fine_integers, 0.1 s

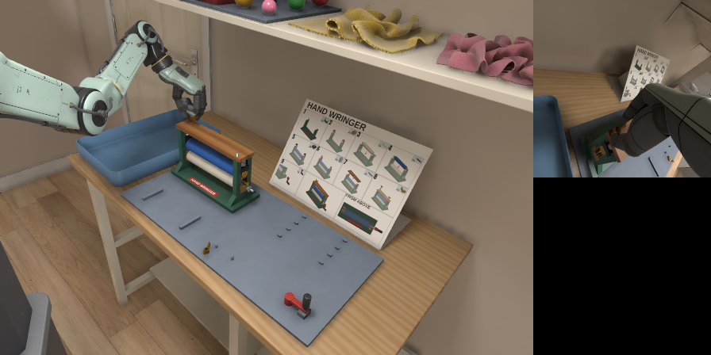R 625 -441 208, 0 0 -100, -43 -90 0, 7, tips 23 38 148, 21 75 149, 8 52 89, -13 49 80. Base. Camera -455 -267 713, 77 -32 -56, -34 -94 6
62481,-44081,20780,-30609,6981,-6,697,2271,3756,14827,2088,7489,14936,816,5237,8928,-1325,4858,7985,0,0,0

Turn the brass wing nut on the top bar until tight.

62261,-44071,22795,-30929,6011,-190,125,2420,4398,14680,2086,7150,14840,814,5234,8827,-1324,4858,7890,11,0,-2
